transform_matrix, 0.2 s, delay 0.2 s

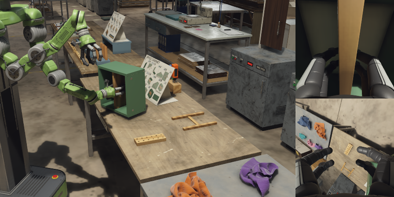R 656 -174 479, 41 -25 -88, -75 45 -48, 56, tips 18 -36 136, 18 37 136, -18 36 136, -18 -36 136. L 652 281 170, 52 86 -1, 85 -52 4, 9, tips 18 14 145, 18 -11 145, -18 -12 146, -18 13 146. Base. Camera 1344 -1759 988, -22 90 -39, 97 24 0
right matrix: -0.518 -0.753 0.406 0.656 -0.855 0.452 -0.254 -0.174 0.008 -0.479 -0.878 0.479; gripper: 0.056; thumb: 0.018 -0.036 0.136; index: 0.018 0.037 0.136; middle: -0.018 0.036 0.136; ring: -0.018 -0.036 0.136
left matrix: -0.031 0.855 0.518 0.652 0.028 -0.518 0.855 0.281 0.999 0.041 -0.008 0.170; gripper: 0.009; thumb: 0.018 0.014 0.145; index: 0.018 -0.011 0.145; middle: -0.018 -0.012 0.146; ring: -0.018 0.013 0.146
base: 0.000 0.000 0.000

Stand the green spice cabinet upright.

right matrix: -0.518 -0.752 0.408 0.653 -0.855 0.452 -0.253 -0.175 0.006 -0.480 -0.877 0.480; middle: -0.018 0.037 0.136
left matrix: -0.221 0.826 0.519 0.651 0.134 -0.501 0.855 0.280 0.966 0.258 0.000 0.203; gripper: 0.000; thumb: 0.019 -0.014 0.129; index: 0.018 0.028 0.118; middle: -0.018 0.029 0.117; ring: -0.018 -0.027 0.119
